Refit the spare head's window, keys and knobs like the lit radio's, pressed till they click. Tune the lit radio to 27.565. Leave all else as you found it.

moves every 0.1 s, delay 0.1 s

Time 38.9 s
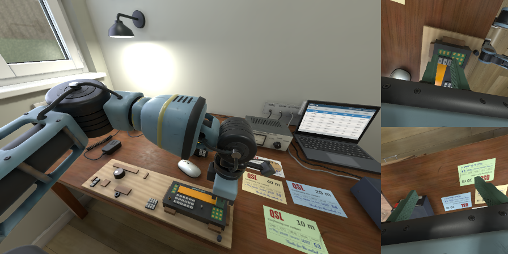C532 R596565264500600500405500532110e636535204 L522595301499600501466500406025e448528312

L500504500500500500500
hold
hold
L499501501
L499502501501500499500
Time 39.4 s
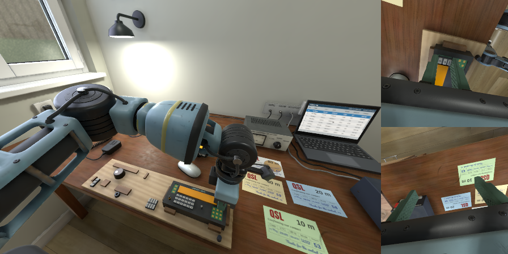C532 R596564264500600500405500532110e637535204 L523598301499600501467500406025e449530313

L500504500
L500504500
L500503500
hold
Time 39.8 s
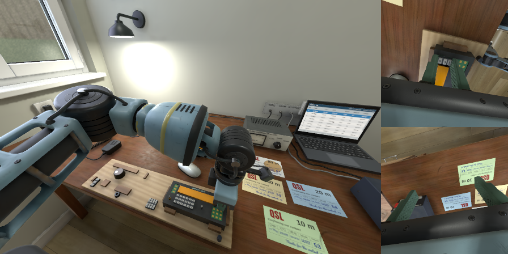C532 R596564264500600500405500532110e637535204 L523600301500600501467501406025e448531313

hold
L500501500500500500505
hold
hold
hold
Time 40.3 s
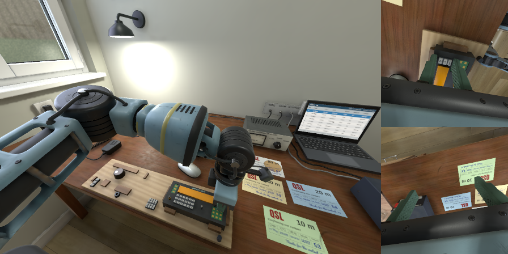C532 R596564264500600500405500532110e637535203 L523600301500600502467501406030e448531313

L500498500
L501494500499500500500
L501493500
hold
L500499500
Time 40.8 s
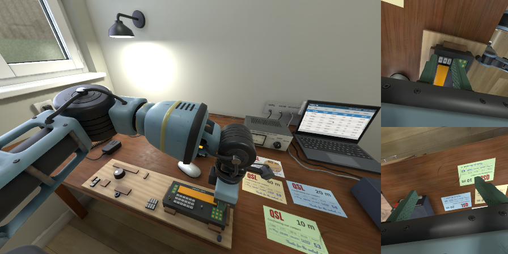C532 R596564264500600500405500532110e637535204 L523598301500600501467501406030e448531313

hold
hold
L500500500500500500470
hold
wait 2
